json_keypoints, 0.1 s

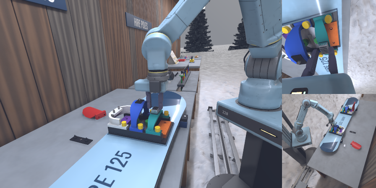R 544 13 141, 0 -1 -100, -77 63 -1, 28. Base. Camera 715 425 325, -25 -92 -30, -96 28 -7
{"arm": {"points": [543.6, 14.0, 260.7, 562.4, -2.4, 140.9, 525.0, 28.3, 140.6]}, "base": [0.0, 0.0, 0.000]}

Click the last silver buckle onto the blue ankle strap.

{"arm": {"points": [542.9, 13.3, 274.7, 561.7, -3.0, 154.9, 524.3, 27.6, 154.6]}}
